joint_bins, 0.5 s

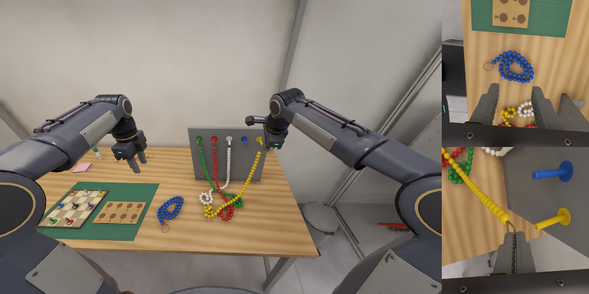R joints -12 21 16 72 -33 76 -64, 545 -145 326, 39 1 -92, 92 2 39, 2. L joints -17 12 -23 75 -15 91 85, 441 328 295, 1 0 -100, 100 2 1, 40. Torso joints 462. Base. Camera 60 6 671, 81 5 -59, 6 -100 0

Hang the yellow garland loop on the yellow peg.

128 143 127 106 126 132 122 0 128 128 128 128 128 128 128 94 128 128 128 128
